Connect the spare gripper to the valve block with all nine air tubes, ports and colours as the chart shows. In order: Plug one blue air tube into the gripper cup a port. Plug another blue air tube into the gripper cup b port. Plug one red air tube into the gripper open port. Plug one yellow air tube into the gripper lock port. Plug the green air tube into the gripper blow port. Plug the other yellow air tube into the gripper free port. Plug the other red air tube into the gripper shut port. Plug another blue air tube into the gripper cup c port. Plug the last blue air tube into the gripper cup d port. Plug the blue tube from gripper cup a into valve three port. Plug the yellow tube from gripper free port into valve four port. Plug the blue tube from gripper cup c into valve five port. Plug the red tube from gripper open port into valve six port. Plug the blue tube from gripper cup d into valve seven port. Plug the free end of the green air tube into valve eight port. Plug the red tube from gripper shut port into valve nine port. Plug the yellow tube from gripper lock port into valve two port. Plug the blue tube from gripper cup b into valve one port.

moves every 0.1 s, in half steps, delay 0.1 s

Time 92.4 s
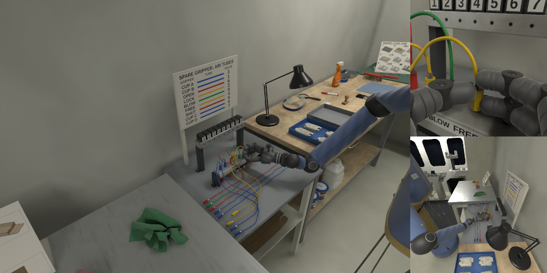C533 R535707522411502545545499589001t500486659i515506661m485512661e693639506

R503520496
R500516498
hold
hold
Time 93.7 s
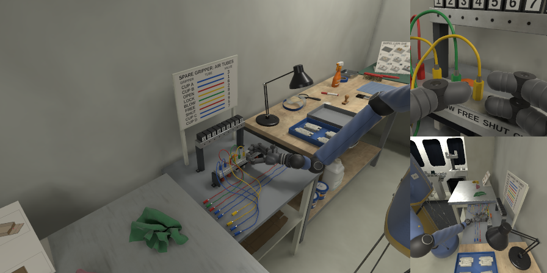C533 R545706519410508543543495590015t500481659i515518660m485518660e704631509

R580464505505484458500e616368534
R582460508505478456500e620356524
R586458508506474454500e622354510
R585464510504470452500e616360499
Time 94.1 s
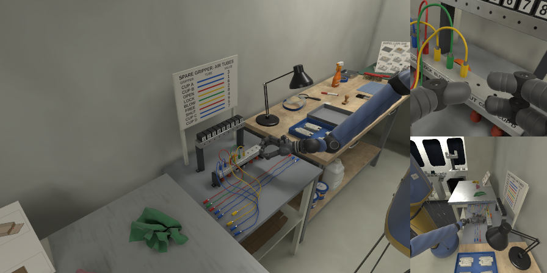C533 R563699519412533533528480594015t500480658i515518660m485518660e725604515

R583470512502468452500e601374491
R577478515500468449500
R570490520499468447500
R561502522497470445500
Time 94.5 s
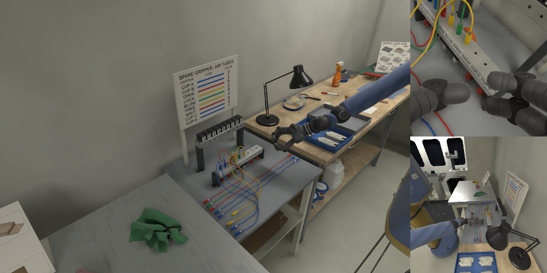C533 R580694522422561517499472596015t500480658i515518660m485517660e739583514

R553514525497470445500
R546522528495470444500
R540530529493472444500e428470532
R534536530493472442500e398474540
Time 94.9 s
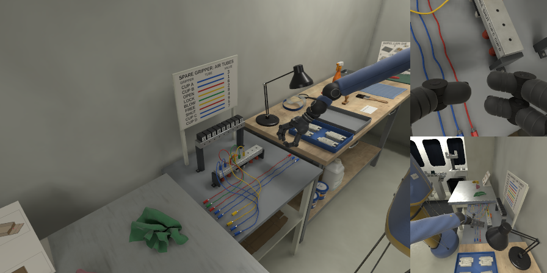C533 R593699527448586501468480593015t500480658i515518660m485517660e729575519

R530540529493472442500e378480540
R528542529491474444500e366486536
R527546531489474443500e357506529
R526554529489474447500e359536519
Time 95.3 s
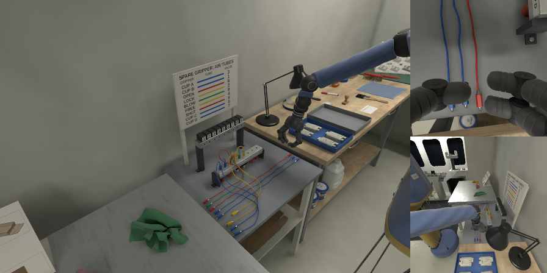C533 R601709534486598489446502584015t500480658i515518660m485517660e701573527

R519564519489478458500e373546509
R514570513491486468500e394542501
R507560505497492481500
R502542498
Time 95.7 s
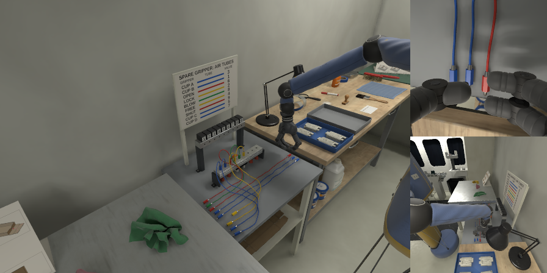C533 R606723539514597480439524575015t500480658i515518660m485517660e678580528

R501520496502500498500
hold
hold
hold
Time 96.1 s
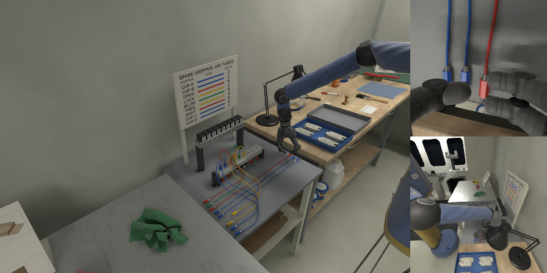C533 R606727539516597481439524575015t500480658i515518660m485517660e676582527

hold
R500518500500502500500
R500534502
R500536500500502500500
